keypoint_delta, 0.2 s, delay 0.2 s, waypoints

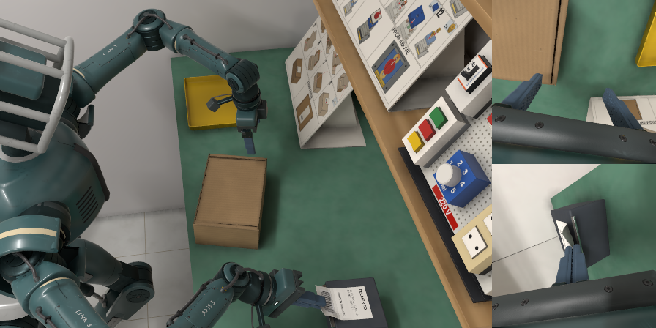R 153 1028 592, 87 49 8, -48 87 -4, 0. L 22 987 1057, 13 99 11, 12 -13 98, 96. Base. Camera 1946, 0 72 69, 100 0 0

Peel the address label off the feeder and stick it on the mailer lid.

R485431515497504501497504501 L498499500501500499501500499 B500500500
